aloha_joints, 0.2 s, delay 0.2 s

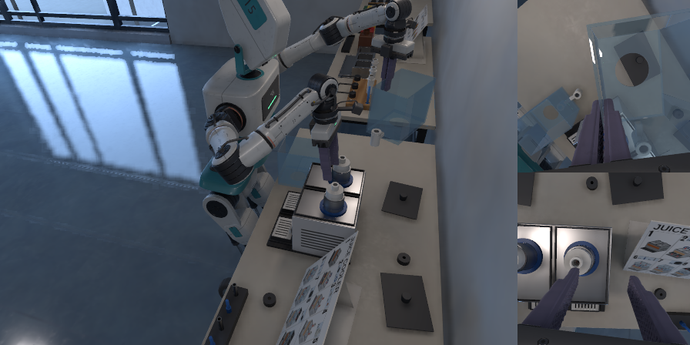R joints 117 59 -84 105 105 -110 55, 424 -301 1120, 15 -2 -99, -10 -100 0, 67. L joints 121 9 -90 44 109 -115 -78, 537 110 1194, 0 1 -100, 89 -46 0, 3. Torso joints 339. Base. Camera 537 -1153 1809, -29 72 -63, 94 32 -6
[2.108, 0.149, -1.570, 0.769, 1.896, -2.001, -1.354, 0.02, 2.047, 1.037, -1.459, 1.841, 1.838, -1.914, 0.952, 0.52, 0.339, 0.000, 0.000, 0.000]

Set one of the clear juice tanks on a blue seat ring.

[2.174, 0.158, -1.624, 0.949, 2.041, -1.931, -1.475, 0.00, 2.048, 1.038, -1.459, 1.843, 1.839, -1.914, 0.953, 0.52, 0.339, 0.000, 0.000, 0.000]
